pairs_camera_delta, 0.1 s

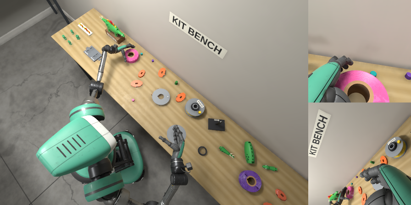R 76 154 840, -60 -76 26, 72 -36 59, 96, tips 15 -12 123, 21 106 124, 4 106 125, -13 107 122, -28 104 102. L -203 -416 1432, 65 52 55, -40 86 -33, 96, tips 15 36 106, 21 -130 107, 4 -130 108, -13 -131 104, -31 -125 84. Base. Camera 1228, -1 -36 -93

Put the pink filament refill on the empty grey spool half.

R: position x=+0 y=+0 z=-1 | L: position x=+4 y=+6 z=+10 rotation rx=+0.0 ry=-0.1 rz=+0.0 thumb thumb_x=+0 thumb_y=+0 thumb_z=+0 index index_x=+0 index_y=+0 index_z=+0 middle middle_x=+0 middle_y=+0 middle_z=+0 ring ring_x=+0 ring_y=+0 ring_z=+0 little little_x=+1 little_y=+1 little_z=+1 | base forward=+0 left=+0 turn_left=+0.0
